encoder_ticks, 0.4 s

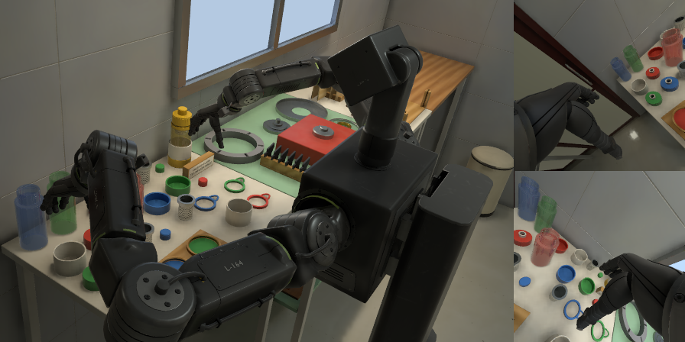R joints 110 47 -107 112 67 -68 71, 546 -161 1063, 0 0 -100, 100 0 0, 81, tips 13 -10 103, 18 89 104, 3 90 105, -11 90 102, -24 88 86. L joints 145 82 -129 123 80 -71 42, 459 337 1119, 0 0 -100, -100 0 0, 81, tips 13 10 103, 18 -89 104, 3 -90 105, -11 -90 102, -24 -88 86. Torso joints 740. Base. Camera -186 862 1736, 41 -75 -51, -83 -55 13
3302,2587,829,3326,2808,1274,2860,81,13,-10,103,18,89,104,3,90,105,-11,90,102,-24,88,86,3695,2981,582,3449,2960,1240,2525,81,13,10,103,18,-89,104,3,-90,105,-11,-90,102,-24,-88,86,740,0,0,2048

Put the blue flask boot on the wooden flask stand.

3305,2593,829,3337,2806,1270,2864,81,13,-10,103,18,89,104,3,90,105,-11,90,102,-24,88,86,3701,2988,585,3458,2960,1232,2527,81,13,10,103,18,-89,104,3,-90,105,-11,-90,102,-24,-88,86,740,79,43,2067
